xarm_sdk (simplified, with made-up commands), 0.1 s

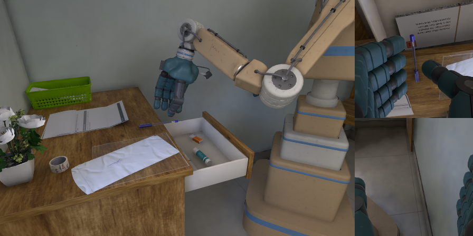R 277 -261 650, 71 50 -50, 60 -80 4, 156, tips 0 -96 181, 43 93 184, 14 93 184, -14 93 184, -43 93 184. L 532 480 814, 21 23 -95, -63 77 5, 25, tips 0 27 180, 43 -24 183, 14 -24 183, -14 -24 183, -43 -24 183. Camera 182 1156 1137, 39 -81 -44, -91 -42 -2
right.set_servo_cartesian([276.8, -261.1, 650.1, 175.5, -60.0, 40.6])
right.set_gripper_position(850)
right.move_thumb(0.0, -95.8, 180.6)
right.move_index(42.7, 92.9, 183.7)
right.move_middle(14.2, 92.9, 183.7)
right.move_ring(-14.2, 92.9, 183.7)
right.move_little(-42.7, 92.9, 183.7)
left.set_servo_cartesian([532.0, 480.3, 814.1, 176.9, 18.1, -141.6])
left.set_gripper_position(136)
left.move_thumb(0.0, 26.8, 179.9)
left.move_index(42.7, -24.0, 183.4)
left.move_middle(14.2, -24.0, 183.4)
left.move_ring(-14.2, -24.0, 183.4)
left.move_little(-42.7, -24.0, 183.4)

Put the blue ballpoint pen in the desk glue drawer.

right.set_servo_cartesian([276.5, -261.0, 650.0, 175.5, -60.0, 40.6])
left.set_servo_cartesian([527.3, 476.0, 799.0, 179.6, 16.1, -136.8])
left.set_gripper_position(141)
left.move_thumb(0.0, 27.2, 179.9)
left.move_index(42.7, -24.6, 183.3)
left.move_middle(14.2, -24.6, 183.3)
left.move_ring(-14.2, -24.6, 183.3)
left.move_little(-42.7, -24.6, 183.3)
